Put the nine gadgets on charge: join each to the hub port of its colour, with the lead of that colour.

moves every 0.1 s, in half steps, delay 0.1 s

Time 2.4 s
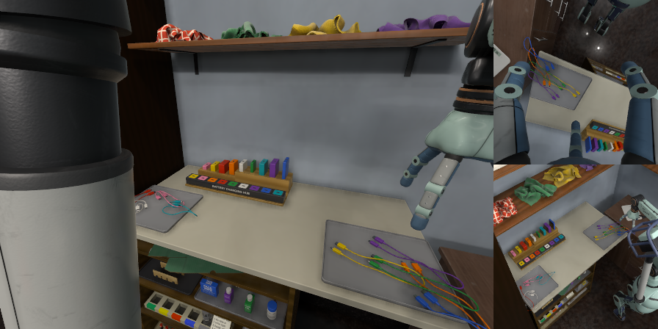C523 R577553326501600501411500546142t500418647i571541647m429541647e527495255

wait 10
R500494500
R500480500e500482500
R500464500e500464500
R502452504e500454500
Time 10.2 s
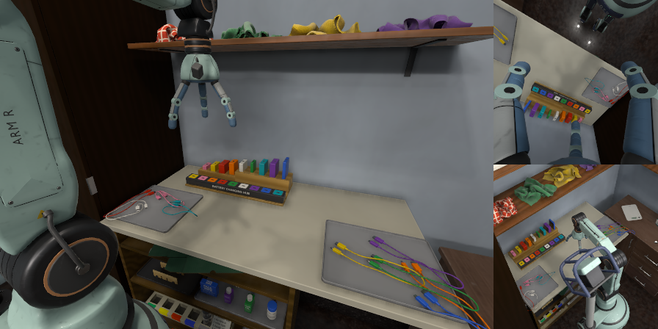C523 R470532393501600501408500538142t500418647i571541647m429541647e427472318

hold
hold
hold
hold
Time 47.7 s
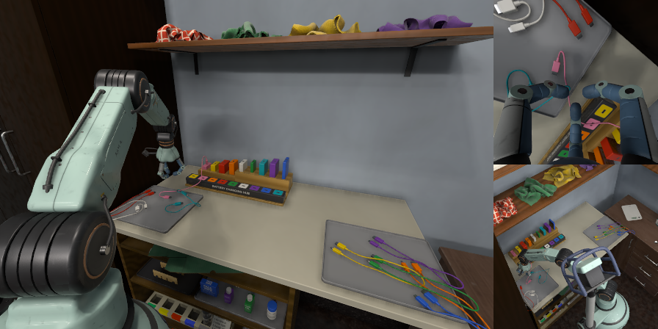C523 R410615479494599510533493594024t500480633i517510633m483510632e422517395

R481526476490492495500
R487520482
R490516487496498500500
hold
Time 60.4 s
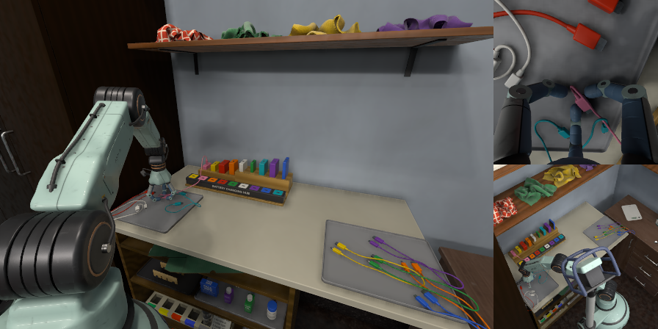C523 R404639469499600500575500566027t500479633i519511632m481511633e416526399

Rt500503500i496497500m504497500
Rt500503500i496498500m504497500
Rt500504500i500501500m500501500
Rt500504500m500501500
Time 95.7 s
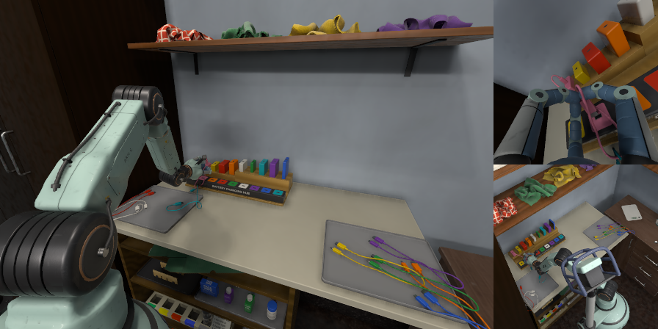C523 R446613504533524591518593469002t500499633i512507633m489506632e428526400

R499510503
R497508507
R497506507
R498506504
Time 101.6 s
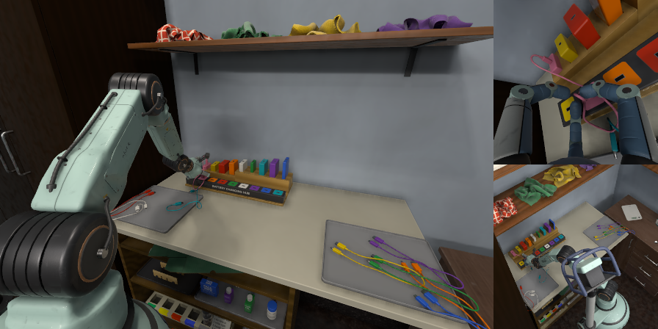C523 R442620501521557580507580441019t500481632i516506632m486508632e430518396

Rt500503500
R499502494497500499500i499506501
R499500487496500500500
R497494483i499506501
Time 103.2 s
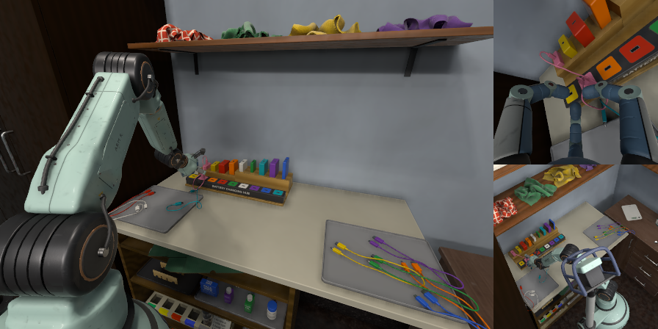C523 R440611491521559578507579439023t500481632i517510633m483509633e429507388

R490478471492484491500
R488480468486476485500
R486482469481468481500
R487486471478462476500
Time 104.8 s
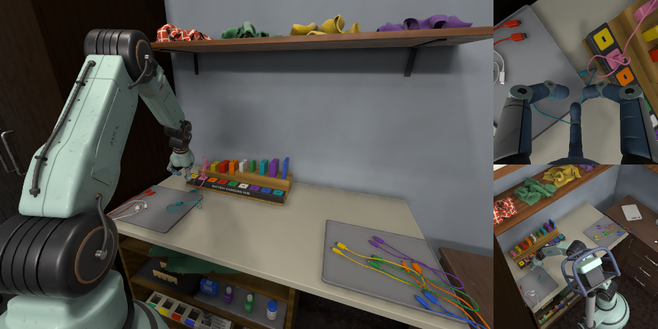C523 R430609470490593536599505516024t500480632i517510633m483510633e433498379

R490510483481440476500
R489514481479444477500
R485518479480452482500
R484524474480458486500
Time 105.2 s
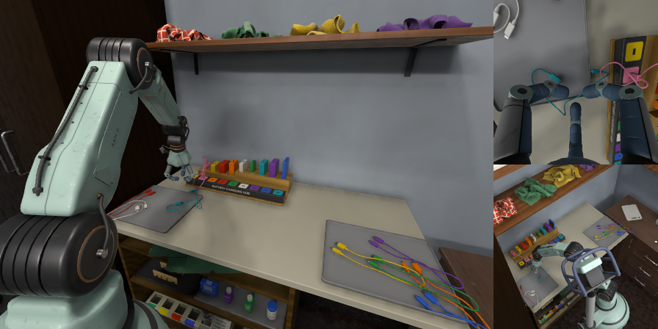C523 R428612466495598518582494557024t500480632i517510633m483510633e431501382

R485526472482468490500
R486526473486476492500
R487526475488486496500
R488524479490494499500
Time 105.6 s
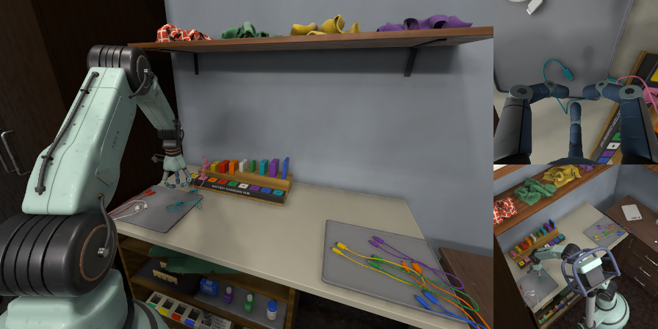C523 R425618459499600505566497575024t500480632i517510633m483510633e428504386

R491520485493496500500
R495512489
R499506494
hold
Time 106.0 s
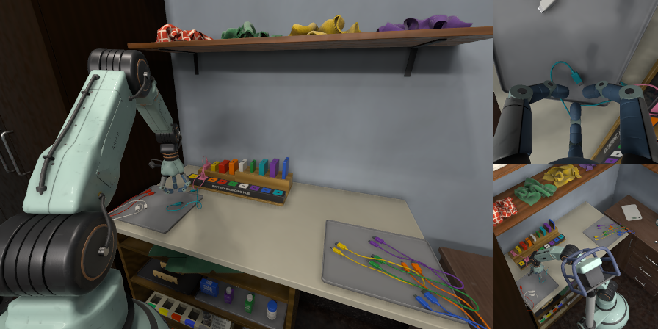C523 R423621456500600501565500576024t500480632i517510633m483510633e427506387

hold
hold
R496516498t500498500i502501500m498501500
R492534495
R489550493497498499500
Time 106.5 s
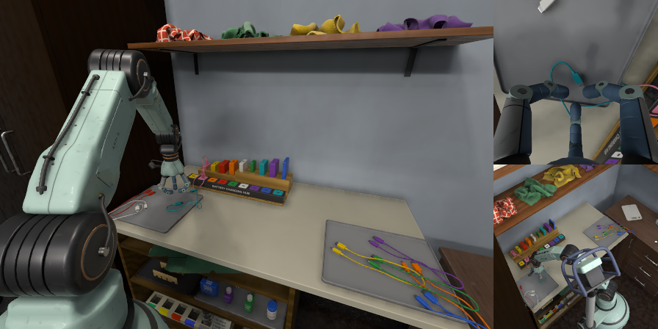C523 R423623456500600501565500576024t500480632i517510633m483510633e427507388

R488560491
R489554493500498500500
R492542495
R496526498
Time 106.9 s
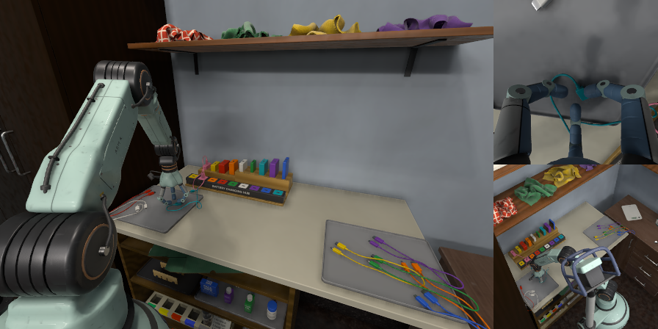C523 R421634454500600500564500577028t500479632i519511633m481511633e425512392

R500514500
R500506500
hold
R500500500
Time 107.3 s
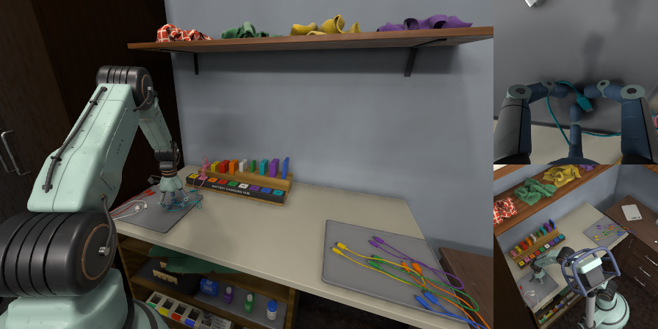C523 R420638454500600500563500577028t500479632i519511633m481511633e425514393

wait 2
R500504500
R500506500
R500506500
R500500500
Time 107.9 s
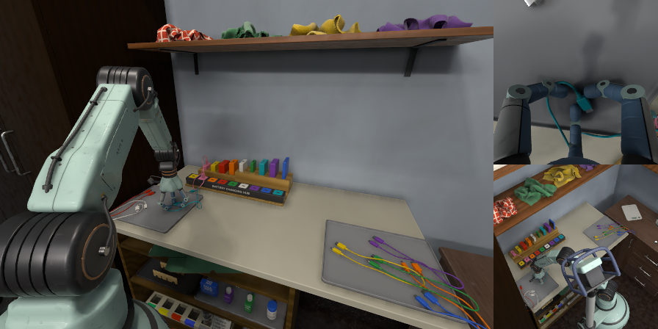C523 R420639454500600500564500577027t500479632i519511632m481510632e425515393

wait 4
Ri500499500
Rt500505500i496497500m505498500
hold
Ri496498500
Rt500504500i499500500
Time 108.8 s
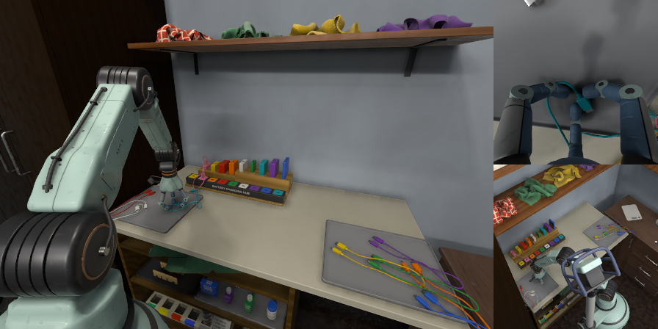C523 R420639454500600500564500577021t500482632i517509633m483510633e425515393

Ri500501500m500500499
Rt500504500
Rt500504500
Rt500504500
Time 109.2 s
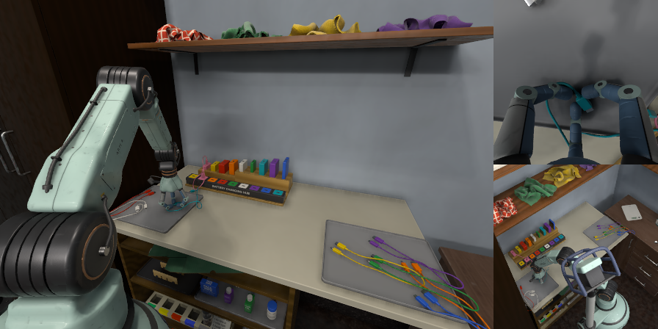C523 R420639454500600500563500577018t500486633i516509633m484509633e425515393

Rt500504500
Rt500504500
Rt500504500
Rt500505500
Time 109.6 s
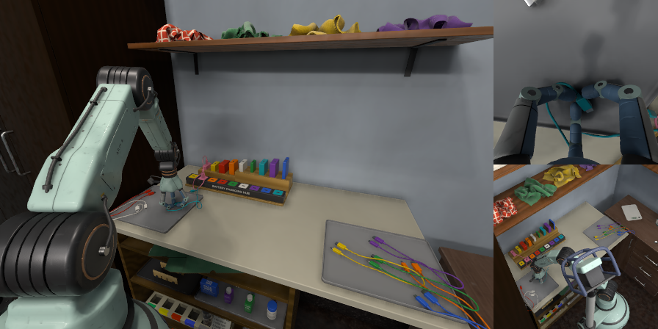C523 R420639454500600500563500577015t500491633i516509633m483509632e425515393

Rt500505500
Rt500501499i498499499m502499499
Rt500503497i494496497m506497497
Rt500505495i490494494m509495495
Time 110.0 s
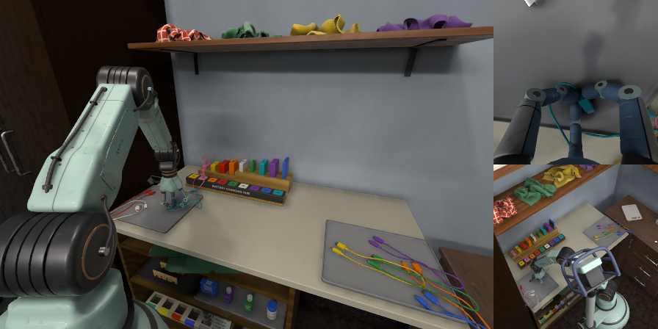C523 R420639454500600500563500577012t500496633i516509633m484509632e425515393

Ri491495494m509495495
Ri492496495
R500498500t500504498i493496496m506498497
R500496500t500502499i495497498m503499499
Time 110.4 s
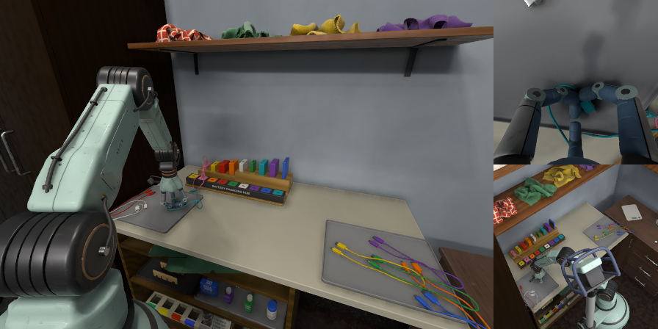C523 R420639454500600500564500577004t500498630i513507631m489505629e425515393

R500490500
R500486500t500503499
R500478500t500502499i496498498m502500499
R500470500
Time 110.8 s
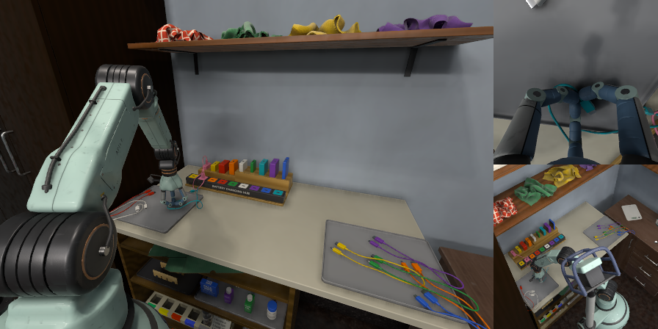C523 R420637454500600500564500577004t500497631i513507631m489506630e425513393

R500464500
R500462500
R500466500
R500476500
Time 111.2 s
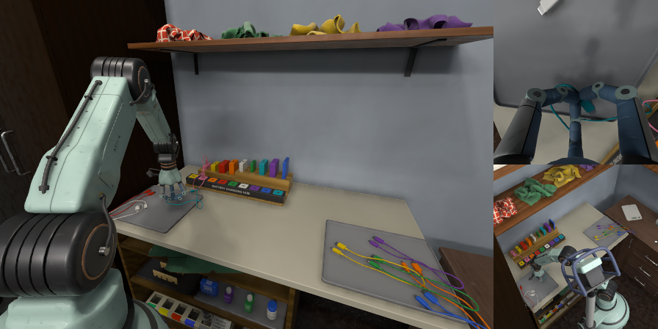C523 R420629454500600500564500577004t500498631i513507632m489506630e425509390

R500484500
hold
hold
hold
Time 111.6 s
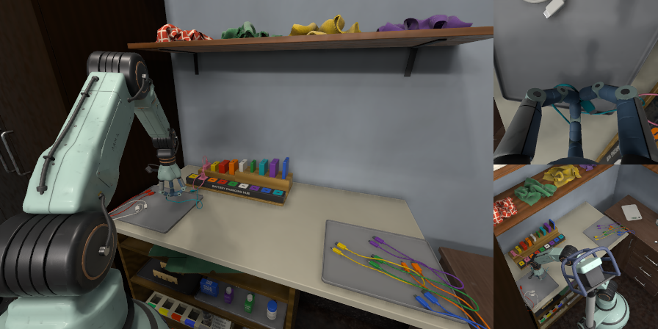C523 R420626454500600500563500577004t500498631i513507632m489506630e426507388

R503492498500504500500
R506482494499510498500
R511468491499516498500
R516456488498522501500
R522444482498530501500
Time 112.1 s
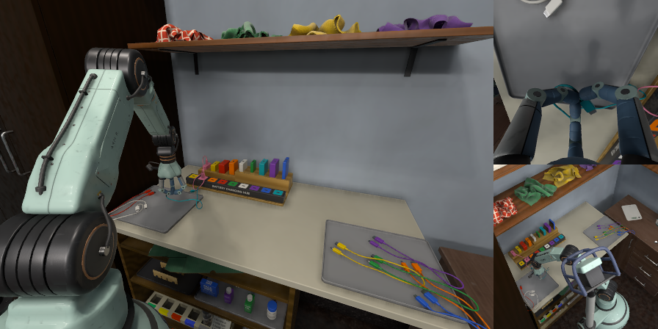C523 R422622453500600500569500573004t500498631i513507632m489506630e426505386

R526432477497536499500
R530420472496544498500
R534414468496548498500
R538410463497552499500m502499499
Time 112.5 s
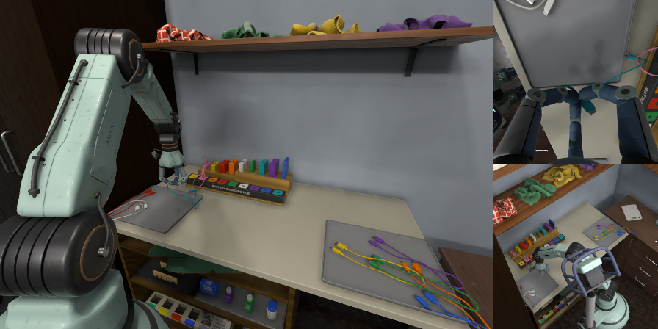C523 R427607448500600498586501551004t500498631i513507632m489506630e429496378

R541412459497552499500
R540416457496552498500
R540416455496554498500
R540416455499554498500
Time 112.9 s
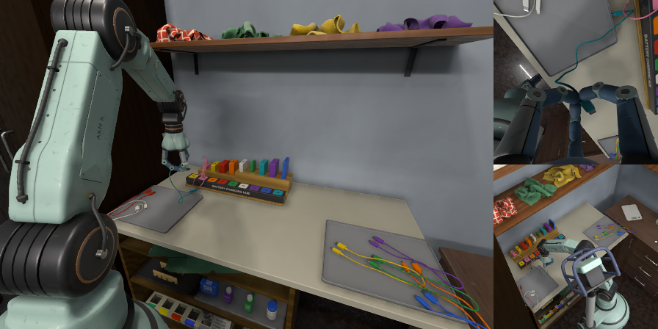C523 R436588439499600497599501514004t500498631i513507632m488506631e432486364

R540414455499554498500
R542416454499554498500
R540418455501554497500
R535426458501550497500
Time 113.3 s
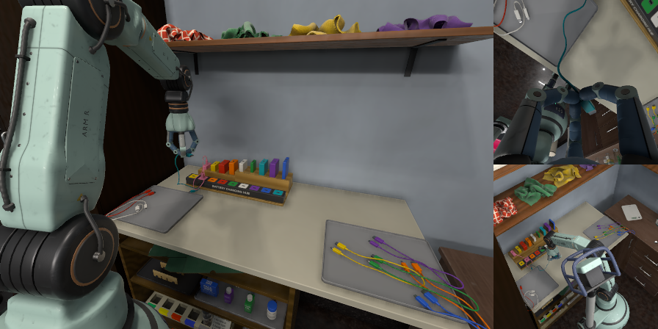C523 R445569429499600497596501473004t500498631i513507632m488506631e434479349

R533434461501546497500t500503499i495497498m503499499
R526446470501538497500t500503498i494497497m504499498
R522458478499528498500
R517470485500520500500t500503498i495497497m503499499
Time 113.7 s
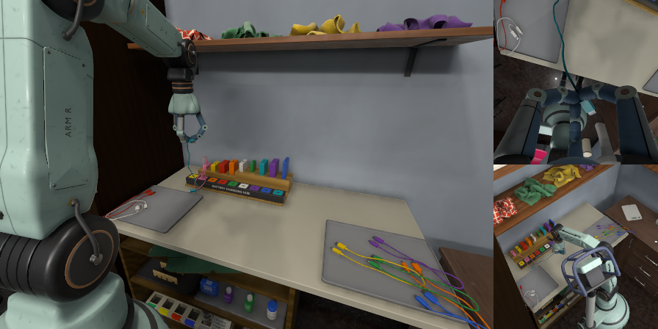C523 R452555420499600499581500442004t500498632i513507632m489506631e433475338

R510480489502514499500
R504490495
hold
R500500500
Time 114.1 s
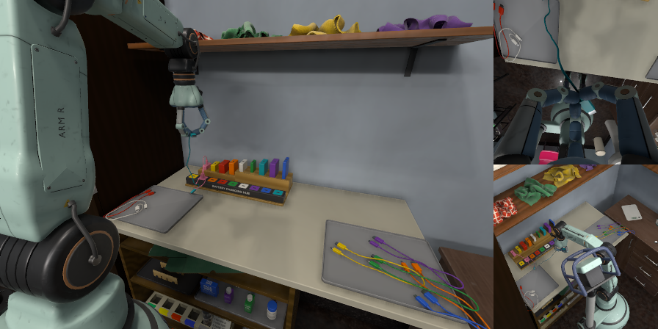C523 R454550418500600500574500433004t500498632i513507632m489506631e433475335

hold
hold
hold
R502494499
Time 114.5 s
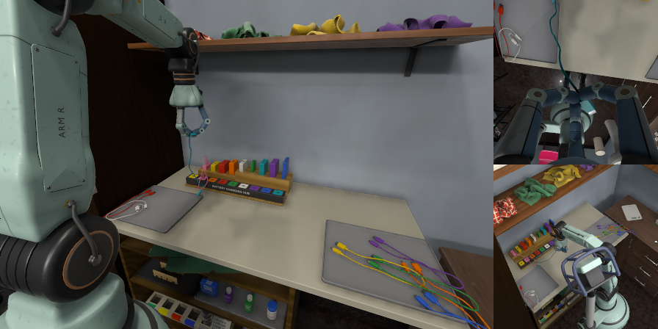C523 R454550418500600500574500433004t500498632i513507632m489506631e433475335

R502486496
R502478492
R503470489
R503460486
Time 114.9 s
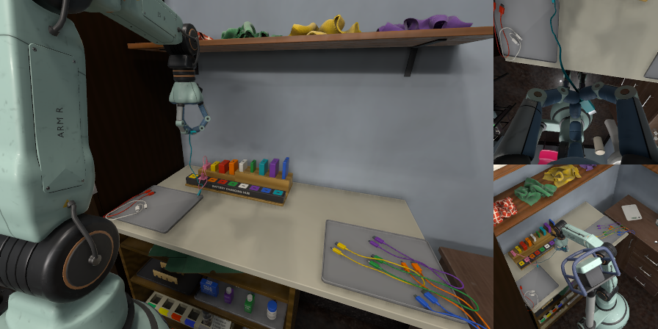C523 R455547417500600500574500433004t500498632i513507632m489506631e433474334

R505452485
R506450482498500501500
R506450482
R505458485
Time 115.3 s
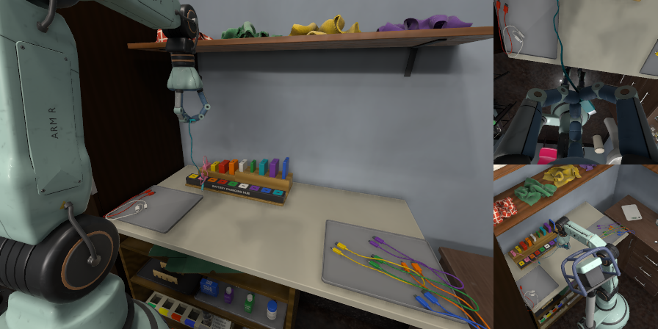C523 R456537413500600500574500433004t500498632i513507632m489506631e432474330

R504466488
R502474492
R501484495
R501492497
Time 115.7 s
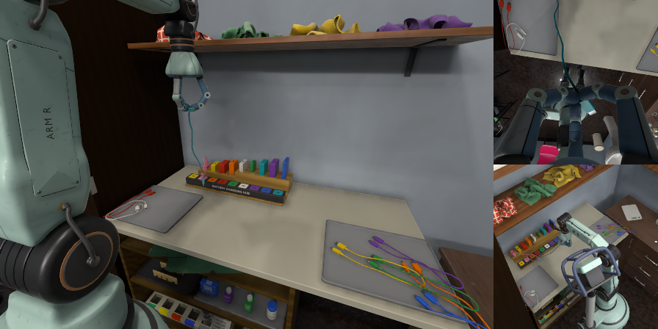C523 R457529410500600499574500433004t500498632i513507632m489506631e431473328

hold
hold
hold
R496496500
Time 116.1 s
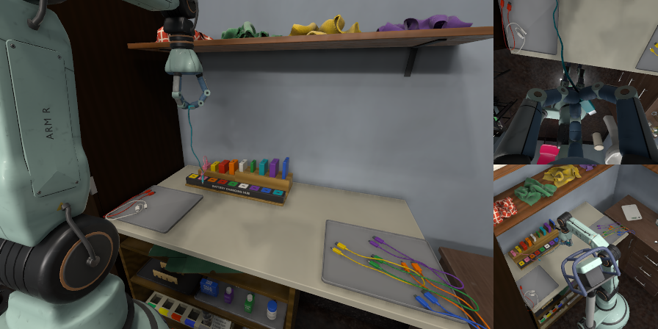C523 R457528410500600499574500433004t500498632i513507632m489506631e431473328

R490490503
R483484506
R477478509
R470470511
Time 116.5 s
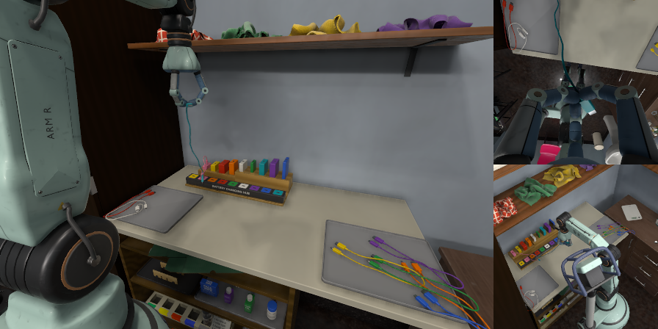C523 R455526411500600499574500433004t500498632i513507632m489506631e431473329

R463464513
R457458514
R455456515
R457458514
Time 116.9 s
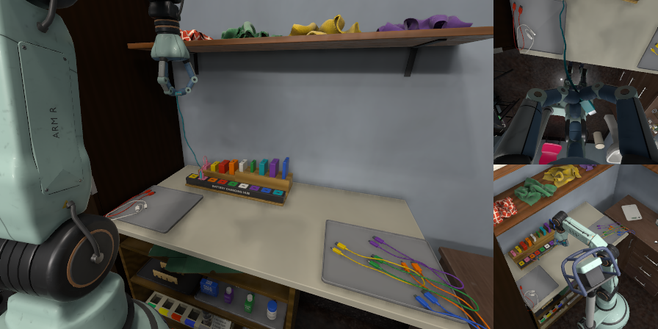C523 R447518413500600499574500433004t500498632i513507632m489506631e431474331

R462462514
R468468512
R474476511
R481482507
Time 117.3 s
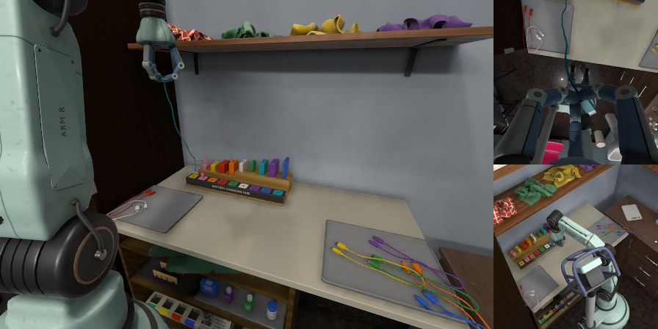C523 R438510416500600499574500433004t500498632i513507632m489506631e431474335

R488490503
R494494501
hold
hold
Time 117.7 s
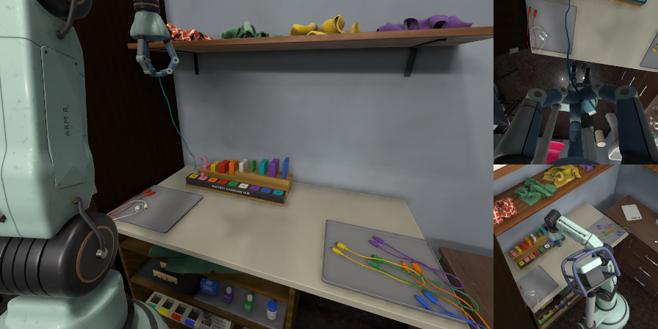C523 R435507417500600499574500433004t500498632i513507632m489506631e430475337

hold
hold
hold
R501500495
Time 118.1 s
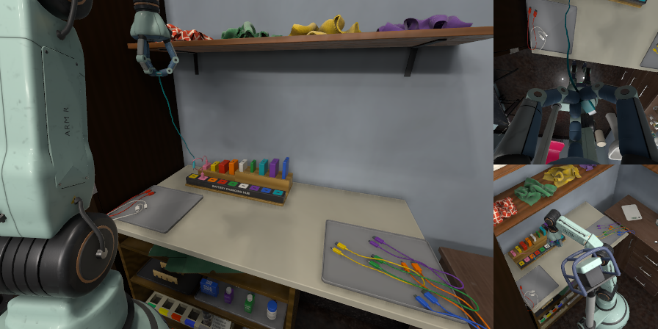C523 R435507418499600499574500433004t500498632i513507632m489506631e430475337

R502498492
R501496486
R502496480
R503496475
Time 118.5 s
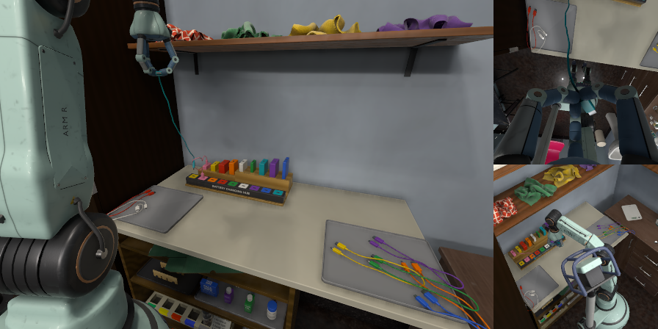C523 R436507416499600499574500433004t500498632i513507632m489506631e430474335

R503494470
R504492467
R504494467
R502494473
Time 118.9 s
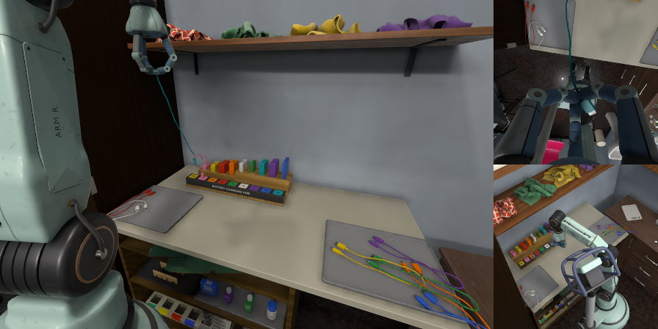C523 R436506410499600499574500433004t500498632i513507632m489506631e430473329

R503496477
R502496485
R501498490
hold
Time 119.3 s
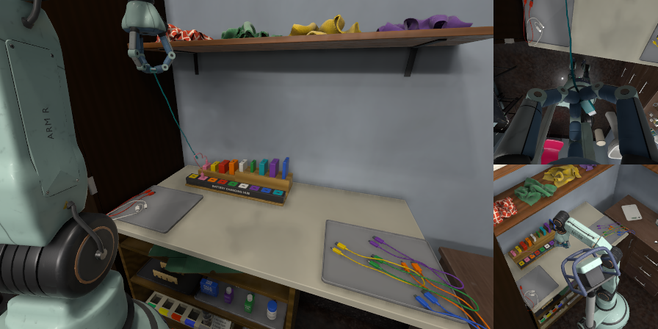C523 R437505405499600500574500433004t500498632i513507632m489506631e430473324

hold
hold
R502498496
R504496495
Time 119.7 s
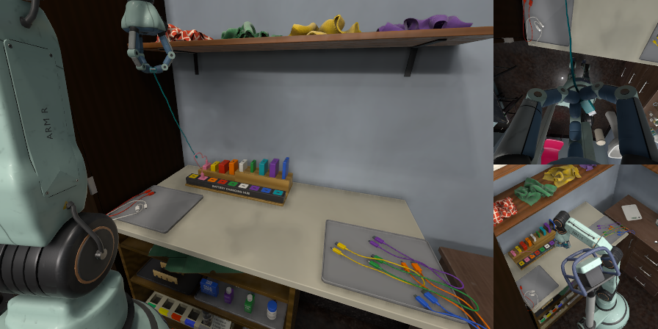C523 R437505404499600499574500433004t500498632i513507632m489506631e430473324

R509496495
R514494492
R516494488
R517492485
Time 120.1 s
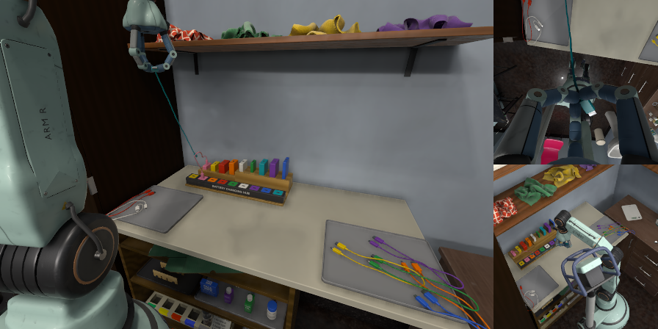C523 R439504403499600499574500433004t500498632i513507632m489506631e430473323

R518492484
R520492483
R517492485
R513494487
